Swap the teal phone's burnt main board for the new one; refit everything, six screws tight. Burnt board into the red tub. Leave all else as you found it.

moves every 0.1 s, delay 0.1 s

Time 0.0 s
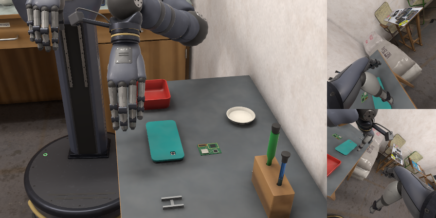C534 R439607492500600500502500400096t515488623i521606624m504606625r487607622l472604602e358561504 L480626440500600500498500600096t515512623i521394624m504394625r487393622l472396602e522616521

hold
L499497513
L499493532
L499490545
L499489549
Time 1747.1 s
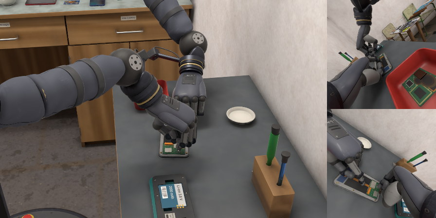C534 R510646434500600500599500489000t521544580i517550625m506544574r490540567l478538560e432583377 L514655462495593464512536593000t532422594i529390621m505459564r490462559l478463555e476571541

R505497498499502497500i500499500
R504498499
hold
Li499509502
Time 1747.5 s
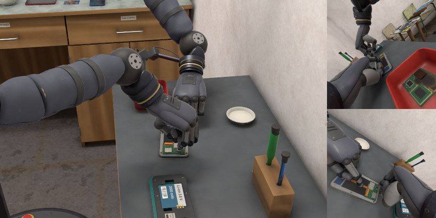C534 R512646433503600499599497487000t521544580i517547624m506544574r490540567l478538560e432583377 L514655462495593464512536593000t532422594i529390621m505459564r490462559l478463555e476571541

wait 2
Rt500500508i499509503
Rt498492528i497528505 Li499509503
Rt496469542i497547502 Li499508503
Rt495447534i499550497
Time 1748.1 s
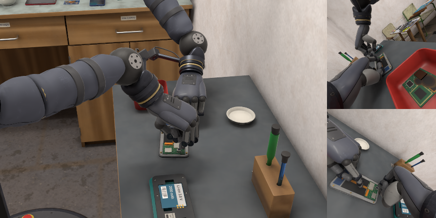C534 R512645433503600499599497487000t520542597i516562628m506544574r490540567l478538560e432583377 L514655461495593465512536593000t532422594i529391621m505459564r490462559l478463555e476571541

Rt496455518l501501500 Li499509503
Rt498471502i501517496 Li499509503
Rt499488498
hold
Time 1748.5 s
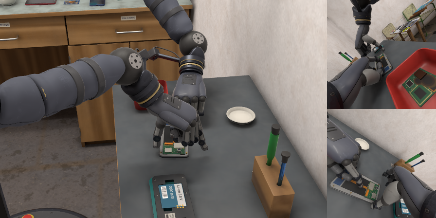C534 R512645433503600499599497487066t515492624i515602625m506544574r490540567l479539560e432583377 L514655462495593465512536593000t532422594i529390621m505459564r490462559l478463555e476571541

Rt500505501i500496501
R501502500t500515501i499488502
R501505500t500516498
R500507500t500512495i500488496
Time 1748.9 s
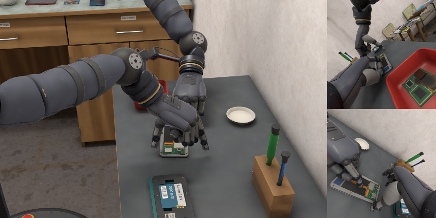C534 R512646433503600499599497487062t515495624i515599625m506544574r490540567l479539560e432583377 L514655462495593465512536593000t532422594i529390621m505459564r490462559l478463555e476571541

R500508500t500510489i500491492
Rt501510485i500490486
Rt501511487i501489485 Li499508503
Rt501512492i501490490
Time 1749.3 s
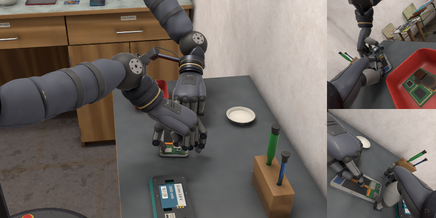C534 R512648433503600499599497487034t516513612i515582615m506544574r490540567l479539560e432584378 L514655462495593465512536593000t532422594i529390621m505459564r490462559l478463555e476571541

Rt501510497i502490495
Rt501512499i501491499
Ri501488500
Rt501505500i501495500
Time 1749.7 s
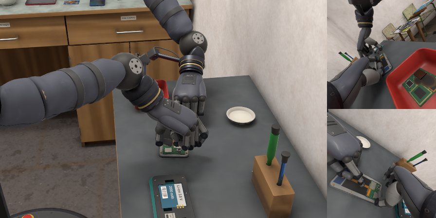C534 R512648433503600499599497487018t517525607i517571608m506544574r490540567l479539560e432584378 L514655462495593464512536593000t532422594i529390621m505459564r490462559l478463555e476571541

Rt501502500i501495500
Rt500497500i501498499
Rt500499498i501493497m500500498r500500498l500500498
Rt500501500i500498500m500500501r500500499l500500499
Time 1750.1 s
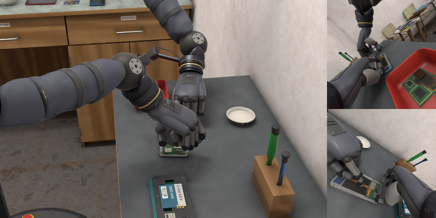C534 R512648433503600499599497487010t518529607i518564608m506543574r490540567l479539560e432584378 L514655462495593464512536593000t532422594i529390621m505459564r490462559l478463555e476571541

Rt500501500i500499500m500500501
Rt501507498i501494498m500500499r500500499l501500499
Rt500501500i500499500m500501500r500500501l501500501
Rt500505498i500496498m500500498r500500499l501500499
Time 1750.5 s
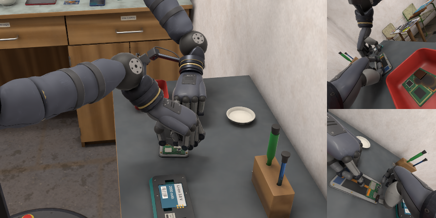C534 R512648433503600499599497487006t518531606i518561607m506543574r490540565l478539559e432584378 L514655462495593464512536593000t532422594i529390621m505459564r490462559l478463555e476571541

Rt500499502i499504502m500500501r500500501l500500501
R500502500500504500500
R500503500500509500500
R500503500500511500500e501505510
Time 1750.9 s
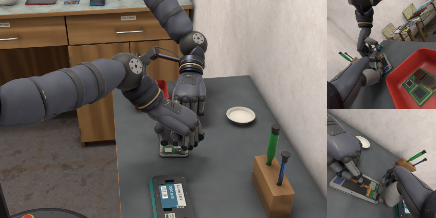C534 R512649433503600499599497483004t518533607i518561608m506543574r490540566l479539559e432585380 L514655462495593464512536593000t532422594i529390621m505459564r490462559l478463555e476571541

R500503500500511500500
R500502500500508500500
hold
hold
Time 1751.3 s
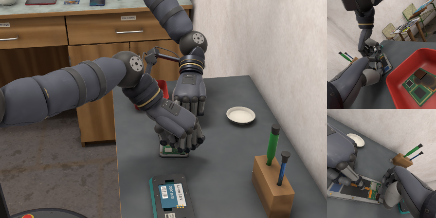C534 R512649433503600499595497470005t518532607i518562608m506543574r490540566l478539560e432587383 L514655462495593464512536593000t532422594i529390621m505459564r490462559l478463555e476571541

R501504500 Li500509503
R501506500
R501506500
R501505500
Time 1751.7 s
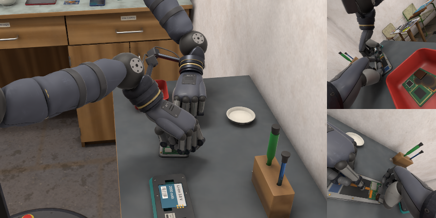C534 R512651433503600499595497470005t518532607i518562608m506543574r490540566l478539560e432587383 L514655462495593464512536593000t532422594i529390622m505459564r490462559l478463555e476571541

hold
Li499509502
R500501500
hold
Ri500501500
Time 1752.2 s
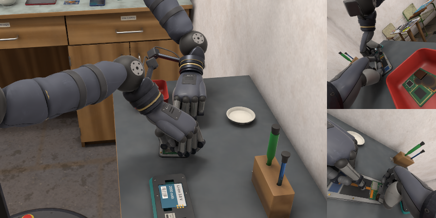C534 R512652433503600499595497470005t518533607i518562608m506543574r490540566l478539560e432587384 L514656461495593465512536593000t532422594i529391621m505459564r490462559l478463555e476571541

Rt499499499 Li499509503
Rt499505499i500495500
Ri500495500
Rt500504500
Rt501497500i501495500
R501500500
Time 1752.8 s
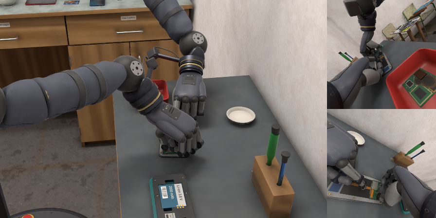C534 R512652433503600499595497470000t517536606i518558608m506543574r490540566l478539560e432587384 L514655462495593465512536593000t532422594i529391621m505459564r490462559l478463555e476571541

Ri500495500
Rt500501500i500500499
Rt500504499i500498498m500500499r500500498l500500499
Rt500506498i501497497m500500497r500500497l501500497
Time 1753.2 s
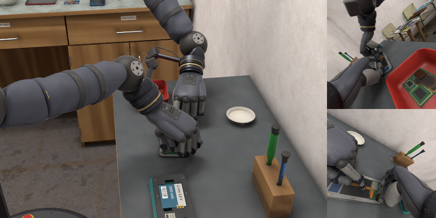C534 R512652433503600499595497470001t518533606i519554608m506543574r490540566l478539560e432587384 L514655461495593465512536593000t532422594i529391621m505459564r490462559l478463555e476571541

hold
Rt500505498i501495498m500500497r500500497 Li499509504
Rm500500497r500500497l501501498
Rm500500497l501500498
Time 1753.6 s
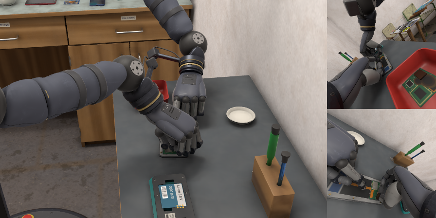C534 R512652433503600499595497470000t518535606i519555607m506543571r490540563l479539557e432587384 L514655462495593465512536593000t532422594i529390621m505459564r490462559l478463555e476571541

Rm500500497r500500497l500500498 Li499508503
Rm500500497l500500498
Rm500500497r500501497l500500498
Li499507502
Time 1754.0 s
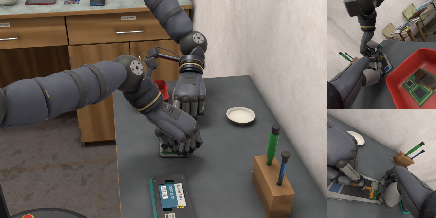C534 R512652433503600499595497470000t518535606i519554607m506544567r490540560l479540554e432587384 L514655462495593464512536593000t532422594i529390622m505459564r490462559l478463555e476571541

Rm500500497r500501498l500501498
hold
Li499508502
Rm500501499r500501499l500501499
R501500500500497500500 Li499509502
R501500500500492500500
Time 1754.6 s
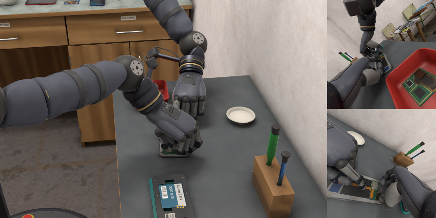C534 R512652433503600499595497470000t518535606i519554607m506544563r490541557l478541552e432587384 L514655462495593464512536593000t532422594i529390621m505459564r490462559l478463555e476571541

R501500500500489500500t501506497m500501500r499501499
R501500499500488500500
R501500500500487500500 Li499509503
R501500500500487500500 Li499510503
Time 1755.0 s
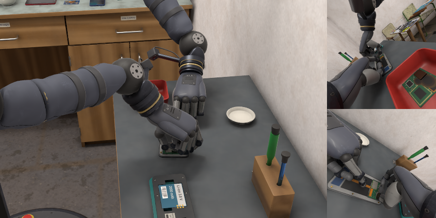C534 R512652433503600499599497486000t518535606i519554608m506545563r490542556l478541551e432584379 L514656461495593465512536593000t532422594i528391621m505459564r490462559l478463555e476571541

R501500500500490500500
hold
hold
hold
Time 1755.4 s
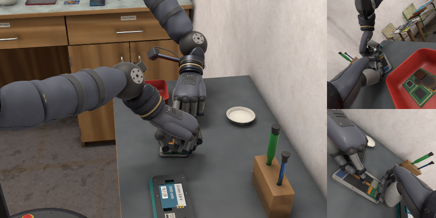C534 R512652433503600499600497498000t518535606i519554608m506545563r489542556l478541551e433583377 L514655461495593465512536593000t532422594i528391621m505459564r490462559l478463555e476571541

Li500510504
R500501501
R500502501 Li500509504
Li499509503
R501502500 Li499508503
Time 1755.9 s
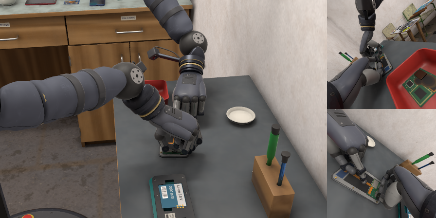C534 R512652433503600499600497497000t518535606i519554608m506545563r489542556l478541551e433583377 L514655462495593464512536593000t532422594i529391622m505459564r490462559l478463555e476571541

R501503500
Li499508502
Li500507502
Li500507502
Li500508502
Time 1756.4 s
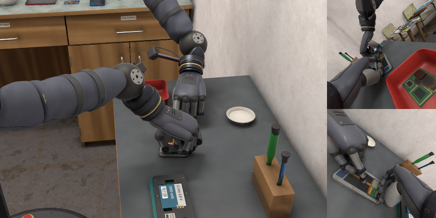C534 R512652433503600500600497497000t518535606i519554607m506545563r489542556l478541551e433583377 L514655462495593464512536593000t532422594i529390622m505459564r490462559l478463555e476571541

hold
hold
R500503500
R500502500
R501501500
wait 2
Rt500503498i500498499
Rt500500499i500499500
Rt500498500i500502500
Rt500497500i500503500 Li499507503
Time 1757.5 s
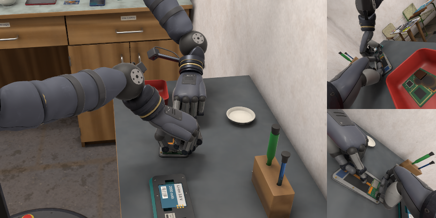C534 R512652433503600500600497497001t518534606i519555607m506545563r489542556l478541551e433583377 L514655462495593465512536593000t532422594i529390621m505459564r490462559l478463555e476571541

Rt500497500
R500500500i500502500
Rt500498501
hold
Li499507502
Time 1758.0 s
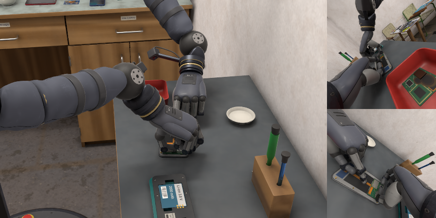C534 R512652433503600500600497497005t518531606i519558607m506545563r489542556l478541551e433583377 L514655462495593465512536593000t532422594i529390621m505459564r490462559l478463555e476571541

hold
Rt501498501
Li499508502
hold
Rt500498501
hold
R500500500 Li499509503
R500497500
R500493500
R501489500t499501500i499502500m500499503r500499502l500499501
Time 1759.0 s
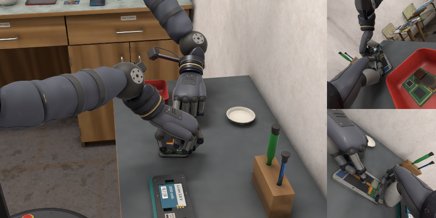C534 R512652433503600499600497497007t518530607i519558607m506545563r489542556l478541551e433583377 L514656462495593465512536593000t532422594i529390621m505459564r490462559l478463555e476571541

R501487500t499503499i499503500m500499506r501497503l501498503e504494494 Li500509503
R501486500r500499506l501498505
R501489500t500503500m500500506r500499504l501499503 Li500508503
Rm500500502r500500503l500500502
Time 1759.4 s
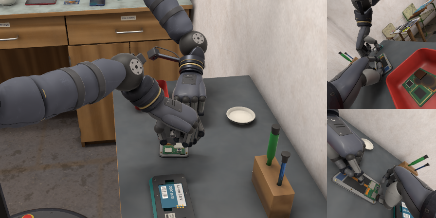C534 R512646433503600500600497497005t517532606i518561607m506544568r490540560l478539555e434581374 L514655462495593465512536593000t532422594i529390621m505459564r490462559l478463555e476571541

Rm500500502r500500502l500500502
Rm500500502r500500502
Rr500500502
Rm500500502r500500502l501500502
Rm500500502r500500502 L500502502
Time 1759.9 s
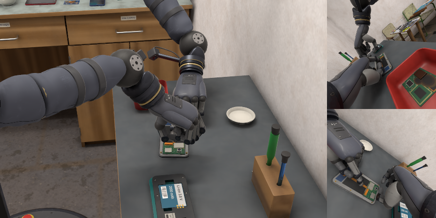C534 R512645433503600499600497497004t517534607i518561607m506544572r490540564l478539557e434581374 L514655462495593465512536593000t532422594i529390621m505459564r490462559l478463555e476571541

Rr500500502 L500501502i499509503
Rm500500502l500500501 L500500501i499508503
L500499502
L500498502i499506502
